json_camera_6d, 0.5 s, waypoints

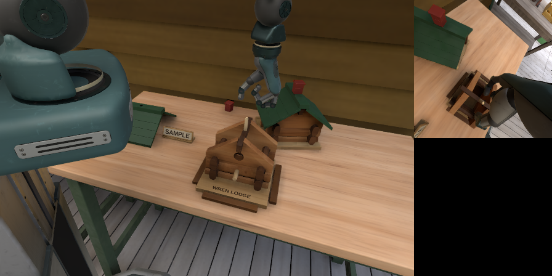R 111 -102 695, -56 50 66, 72 69 8, 12, tips 9 28 122, 23 69 99, 5 40 64. Base. Camera 1375, 2 -82 -57
{"arm": {"position": [0.111, -0.102, 0.695], "rotation": [0.418, -0.516, 0.748, 0.716, 0.693, 0.078], "gripper": 0.012, "thumb": [0.009, 0.028, 0.122], "index": [0.023, 0.069, 0.099], "middle": [0.005, 0.040, 0.064]}, "base": [0.000, 0.000, 0.000]}

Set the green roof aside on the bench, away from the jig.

{"arm": {"position": [0.067, -0.135, 0.700], "rotation": [0.399, -0.521, 0.755, 0.722, 0.685, 0.091], "gripper": 0.000, "thumb": [0.067, 0.093, 0.081], "index": [0.022, 0.051, 0.072], "middle": [0.005, 0.050, 0.076]}, "base": [0.000, 0.000, 0.000]}
